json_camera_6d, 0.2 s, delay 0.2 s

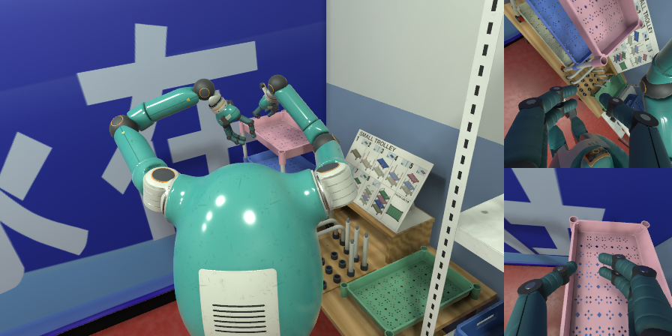R 51 -233 1544, -19 33 93, 86 -39 31, 31, tips 0 -25 145, 12 23 146, -12 24 147. L -17 -113 1306, 61 64 47, 78 -35 -52, 32, tips 0 25 146, 12 -24 146, -12 -23 146. Base. Camera 1660, -10 -87 -48
{"right": {"position": [0.051, -0.233, 1.544], "rotation": [-0.467, -0.860, 0.208, 0.864, -0.393, 0.314], "gripper": 0.031, "thumb": [0.000, -0.025, 0.145], "index": [0.012, 0.023, 0.146], "middle": [-0.012, 0.024, 0.147]}, "left": {"position": [-0.017, -0.113, 1.306], "rotation": [0.167, -0.684, 0.710, 0.776, -0.354, -0.523], "gripper": 0.032, "thumb": [0.000, 0.025, 0.146], "index": [0.012, -0.024, 0.146], "middle": [-0.012, -0.023, 0.146]}, "base": [0.000, 0.000, 0.000]}

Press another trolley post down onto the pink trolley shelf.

{"right": {"position": [0.051, -0.233, 1.544], "rotation": [-0.467, -0.859, 0.208, 0.864, -0.393, 0.314], "gripper": 0.031, "thumb": [0.000, -0.025, 0.145], "index": [0.012, 0.023, 0.145], "middle": [-0.012, 0.024, 0.147]}, "left": {"position": [-0.018, -0.113, 1.306], "rotation": [0.167, -0.684, 0.710, 0.776, -0.354, -0.523], "gripper": 0.032, "thumb": [0.000, 0.025, 0.146], "index": [0.012, -0.023, 0.146], "middle": [-0.012, -0.023, 0.146]}, "base": [-0.003, 0.012, -0.097]}
